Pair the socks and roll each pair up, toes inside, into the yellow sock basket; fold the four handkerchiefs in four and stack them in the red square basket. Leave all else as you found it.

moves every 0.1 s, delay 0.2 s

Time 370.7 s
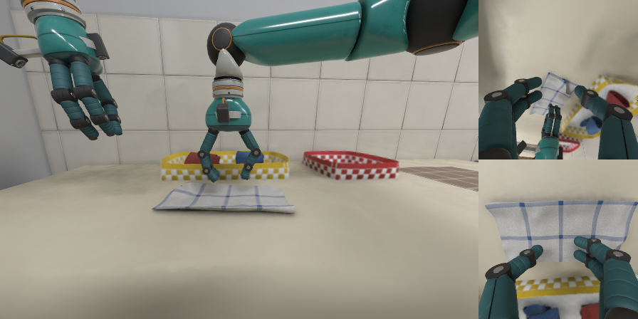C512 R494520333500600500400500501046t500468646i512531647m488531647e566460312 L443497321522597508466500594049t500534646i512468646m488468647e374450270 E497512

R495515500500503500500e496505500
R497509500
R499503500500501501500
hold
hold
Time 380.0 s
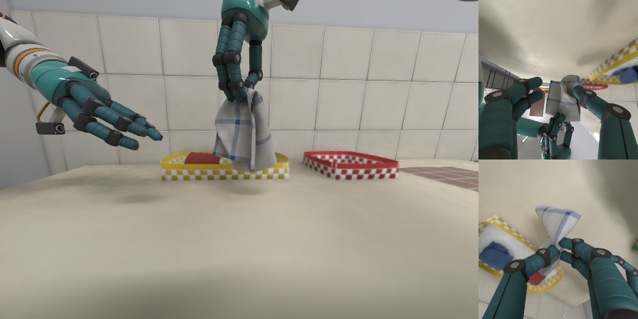C512 R500482323489599503442496418000t500493643i512508646m488509645e576446308 L461500317582557502496503600046t500531645i512469646m488469647e366461258 E497512

R503496498501489501500 L506501499501502492500t500497500i500502500m500503500e501506502
R503496497501490501500 L504501499501502493500t500500501i500500501m500501500
R502497497501490501500 L503501500t500497500i500503500m500503500
R502497497501490501500 Lt500501500i500501500m500499500
R503497497501490501500 Li500500499
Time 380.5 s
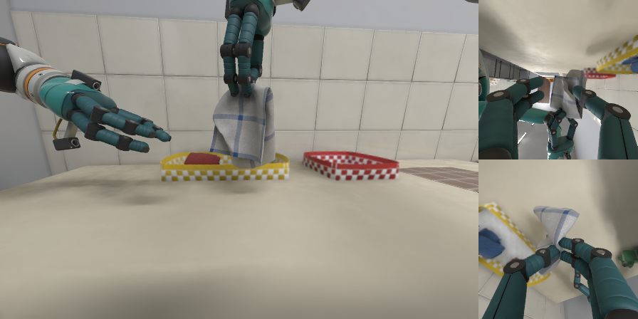C512 R502480322486599503460497409000t500493643i512508646m488508645e579447307 L464501316590545498501501600044t500531646i512470647m488471647e366466259 E497512

R503497497501490501500 Lt500501500i500499500
R503497498500490501500e504497498
R503496498500490501500
R503495497501487502500
R504496495502484502500
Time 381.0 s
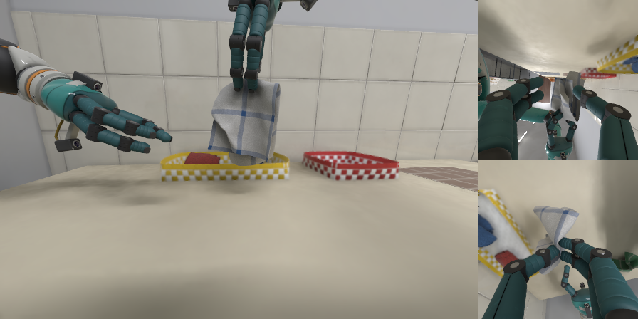C512 R503478320484599502478498403000t500493643i512508646m488508645e581447306 L465501316590544498501501600044t500531645i512470647m488470647e367466260 E497512

R504495496502484502500
R504495496501486502500
R503496497501487502500
R503497497501489501500
R502498498500494500500
